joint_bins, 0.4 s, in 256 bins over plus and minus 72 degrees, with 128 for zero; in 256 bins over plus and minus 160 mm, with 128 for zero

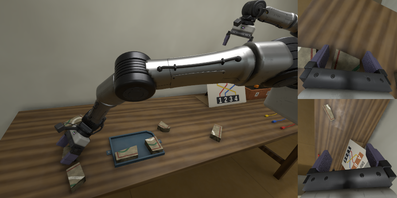R joints 107 18 -84 102 -72 89 -42, 445 23 467, 2 15 -99, 79 60 11, 94. L joints 40 82 -96 63 -129 55 131, 210 848 41, -30 67 -68, 91 41 0, 91. Torso joints 465. Base. Camera -257 651 536, 85 -23 -47, -21 -97 10

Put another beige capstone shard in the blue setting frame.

128 128 128 128 128 128 128 255 128 128 128 128 128 128 128 139 128 128 128 128
